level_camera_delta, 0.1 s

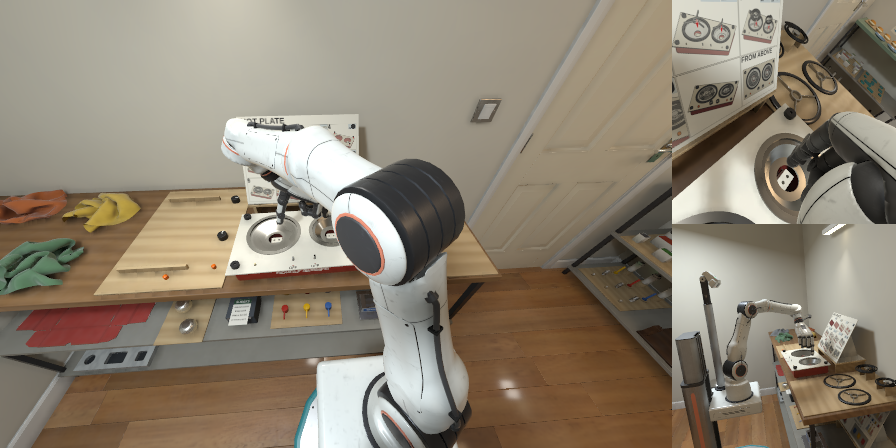R -105 493 526, -10 99 -4, 95 10 30, 88, tips 22 -7 177, 22 142 178, 8 62 106, -14 57 93, -31 55 85. Base. Head -5 45. Camera 621, 0 71 71, 100 0 0

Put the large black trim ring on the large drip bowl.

R548494505502483499486t500510500i500489500m500500500r500500499l500500500 B500500500 E500499
